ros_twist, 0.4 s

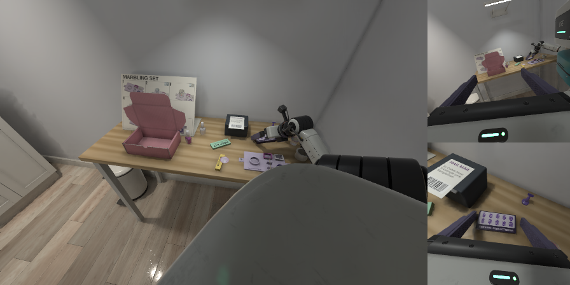R 303 -713 20, 53 -45 -72, -64 -77 0, 128. L 358 283 262, 39 -92 -7, -92 -38 -10, 128. Base. Head -51 40. Camera 124 -66 492, 49 -59 -64, -77 -63 0

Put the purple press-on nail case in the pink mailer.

right_twist: {linear: {x: 0.000, y: 0.001, z: -0.001}, angular: {x: 0.00, y: 0.00, z: 0.00}}
right_gripper: {position: 0.088}
left_twist: {linear: {x: 0.000, y: 0.000, z: 0.000}, angular: {x: 0.00, y: 0.00, z: 0.00}}
left_gripper: {position: 0.128}
cmd_vel: {linear: {x: 0.000, y: 0.000}, angular: {z: 0.000}}
head: {pan: 0.00, tilt: 0.00}
